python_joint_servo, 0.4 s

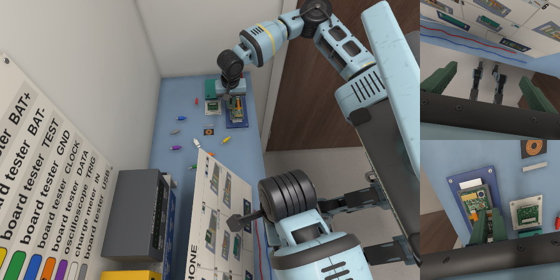R joints -15 117 39 99 106 -76 -62, 501 -438 63, 0 0 -100, 100 -4 0, 9. L joints 147 25 -88 99 -66 98 -103, 460 77 217, 0 0 -100, 0 -100 0, 110. Torso joints 326. Base. Camera 555 204 796, 5 -55 -83, -99 5 -9
right.servo_j([-0.263, 2.038, 0.684, 1.720, 1.855, -1.332, -1.087])
right.gripper.move(0.009)
left.servo_j([2.562, 0.435, -1.535, 1.735, -1.153, 1.713, -1.805])
left.gripper.move(0.110)
torso.move(0.326)
base.move(0.000, 0.000, 0.000)

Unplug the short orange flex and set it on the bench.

right.servo_j([-0.428, 2.228, 0.741, 1.487, 1.957, -1.266, -1.158])
right.gripper.move(0.000)
